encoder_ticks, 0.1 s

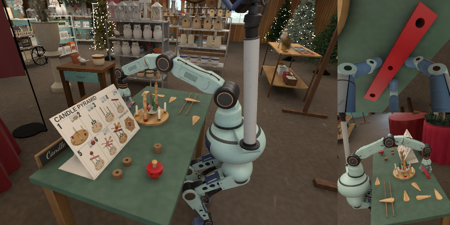R joints 23 52 52 5 65 -9, 592 -258 17, 0 1 -100, 96 -27 0, 50, tips 0 -34 146, 28 16 146, -28 17 146. Torso joints 139. Base. Camera 240 936 624, 3 -88 -47, -100 -4 2
2310,2643,2641,2108,2788,1942,50,0,-34,146,28,16,146,-28,17,146,139,0,0,2048

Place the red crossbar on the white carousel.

2308,2648,2638,2105,2786,1943,53,0,-35,147,30,17,147,-30,17,147,139,0,0,2048
